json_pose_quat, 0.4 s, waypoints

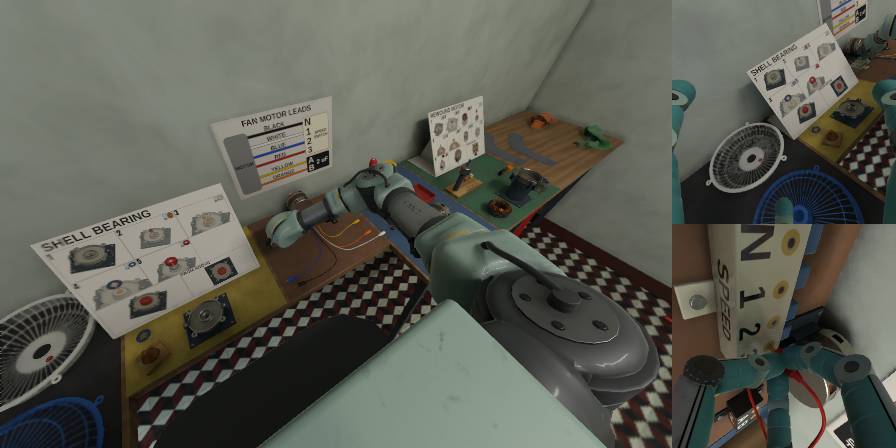R 657 -212 57, 67 -31 -67, 61 -28 74, 2, tips 0 -8 140, 10 0 143, -10 0 143. L 283 511 375, 80 -54 -25, -50 -84 21, 142, tips 0 82 147, 71 -41 147, -71 -41 147. Base. Head -33 48. Camera 90 -40 674, 57 -37 -74, -54 -84 0
{"right": {"position": [0.657, -0.212, 0.057], "rotation": [0.341, 0.769, 0.494, 0.218], "gripper": 0.002, "thumb": [0.000, -0.008, 0.140], "index": [0.010, 0.000, 0.143], "middle": [-0.010, 0.000, 0.143]}, "left": {"position": [0.283, 0.511, 0.375], "rotation": [0.241, 0.777, -0.150, 0.562], "gripper": 0.142, "thumb": [0.000, 0.082, 0.147], "index": [0.071, -0.041, 0.147], "middle": [-0.071, -0.041, 0.147]}, "base": [0.000, 0.000, 0.000], "head": [-0.572, 0.829]}

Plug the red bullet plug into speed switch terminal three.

{"right": {"position": [0.656, -0.210, 0.051], "rotation": [0.340, 0.770, 0.494, 0.217], "gripper": 0.015, "thumb": [0.000, 0.004, 0.133], "index": [-0.018, -0.011, 0.120], "middle": [0.018, -0.010, 0.120]}, "left": {"position": [0.283, 0.510, 0.375], "rotation": [0.240, 0.777, -0.150, 0.562]}, "head": [-0.570, 0.829]}
